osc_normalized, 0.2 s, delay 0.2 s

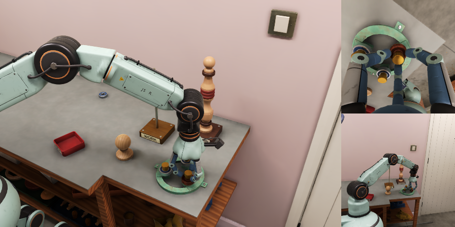R 282 -570 783, 0 0 -100, -100 4 0, 33, tips 0 -24 146, 22 12 146, -21 12 147. Base. Camera -357 -837 1496, 73 37 -57, 44 -90 -2

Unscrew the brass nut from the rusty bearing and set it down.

[0.000, 0.000, 0.000, -0.004, -0.001, -0.572, 0.53, 0.000, 0.000, 0.000, 0.000, 0.000, 0.000, 0.000, 0.000, 0.000, 0.000, 0.000, 0.000]
